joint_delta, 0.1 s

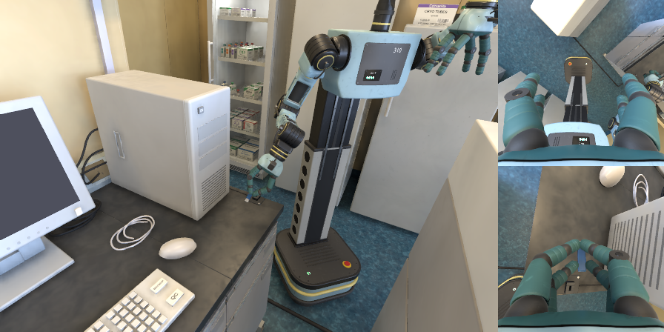R joints -31 7 29 125 -10 -80 100, 268 -519 102, 13 -57 -81, -51 -74 44, 0, tips 19 -8 131, 19 5 130, -19 15 132, -19 -12 131. L joints 130 6 -98 75 -51 97 -20, 410 -40 513, 0 0 -100, 0 -100 0, 112, tips 19 66 131, 19 -66 131, -19 -66 131, -19 66 131. Torso joints 867. Camera 949 -759 612, -82 27 -50, 28 96 5

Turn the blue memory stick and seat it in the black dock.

R434554511533611469364500t500501500i500496499m500493497r500506498
